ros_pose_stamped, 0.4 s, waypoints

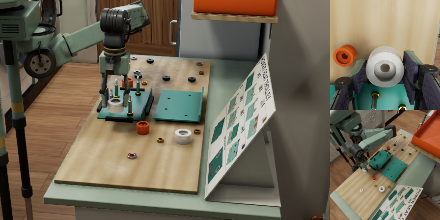R 508 -258 121, 0 -1 -100, -99 12 0, 48. Base. Camera 617 -1783 796, 2 91 -42, 100 -2 2
pose: {position: {x: 0.5078, y: -0.2582, z: 0.1211}, orientation: {x: 0.662, y: -0.750, z: 0.003, w: 0.002}}
gripper: {position: 0.0482}
base: {forward: 0.0000, left: 0.0000, turn_left: 0.000}

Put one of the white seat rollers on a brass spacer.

pose: {position: {x: 0.5505, y: -0.1161, z: 0.1301}, orientation: {x: 0.662, y: -0.750, z: 0.003, w: 0.002}}
gripper: {position: 0.0389}
base: {forward: -0.0001, left: 0.0000, turn_left: 0.000}
